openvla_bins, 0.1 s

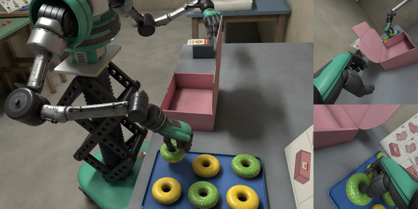R 72 140 825, 10 83 56, 98 -19 10, 10, tips 15 29 124, 15 65 125, 6 44 67, -10 40 59, -21 41 54. L 255 -323 1240, 14 99 7, -3 -7 100, 50, tips 15 -14 124, 21 -79 125, 4 -79 126, -13 -80 122, -28 -82 109. Base. Camera 1442, -10 -82 -56

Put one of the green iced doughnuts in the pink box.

129 113 131 128 128 128 0 128 128 128 128 128 128 128 128 128 128 128 128 128 128 128 128 128 128 128 128 128 132 128 128 128 128 128 128 128 128 128 128 128 128 128 128 128 128 128 128
